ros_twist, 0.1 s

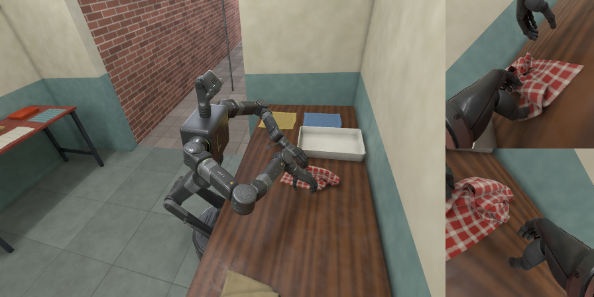R 526 -93 66, 2 -8 -100, 98 17 0, 59, tips 15 10 124, 21 84 126, 4 84 125, -12 85 122, -27 86 109. L 484 121 26, 34 -12 -93, -77 54 -35, 54, tips 14 -15 124, 21 -84 125, 4 -84 125, -13 -85 121, -28 -87 109. Base. Camera 525 -1006 986, -33 75 -58, 94 31 -13

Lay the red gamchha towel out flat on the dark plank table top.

right_twist: {linear: {x: 0.000, y: 0.000, z: 0.000}, angular: {x: 0.00, y: 0.00, z: 0.00}}
right_gripper: {position: 0.059}
right_thumb: {thumb_x: 0.000, thumb_y: 0.000, thumb_z: 0.000}
right_index: {index_x: 0.000, index_y: 0.000, index_z: 0.000}
right_middle: {middle_x: 0.000, middle_y: 0.000, middle_z: 0.000}
right_ring: {ring_x: 0.000, ring_y: 0.000, ring_z: 0.000}
right_little: {little_x: 0.000, little_y: 0.000, little_z: 0.000}
left_twist: {linear: {x: -0.043, y: 0.057, z: -0.005}, angular: {x: 0.00, y: 0.00, z: 0.00}}
left_gripper: {position: 0.077}
left_thumb: {thumb_x: 0.000, thumb_y: 0.009, thumb_z: -0.003}
left_index: {index_x: 0.000, index_y: 0.000, index_z: 0.000}
left_middle: {middle_x: 0.000, middle_y: 0.000, middle_z: 0.000}
left_ring: {ring_x: 0.000, ring_y: 0.000, ring_z: 0.000}
left_little: {little_x: 0.000, little_y: 0.000, little_z: 0.000}
cmd_vel: {linear: {x: 0.000, y: 0.000}, angular: {z: 0.00}}
